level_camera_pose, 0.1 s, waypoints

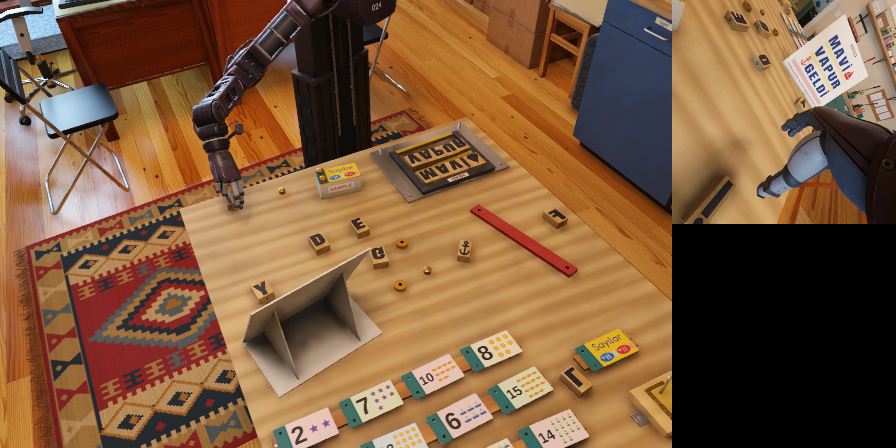R -328 923 1070, -19 97 -13, 55 0 -84, 74, tips 12 -4 105, 20 83 105, 5 83 105, -9 33 56, -18 33 50. Base. Camera 1005, -5 70 72, 100 7 0
R418731517481597487555500416074t500500500i500500500m500500500r500500500l500500500 B500500500

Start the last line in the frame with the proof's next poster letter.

R418731517481597488555500416074l500501499 B517527450
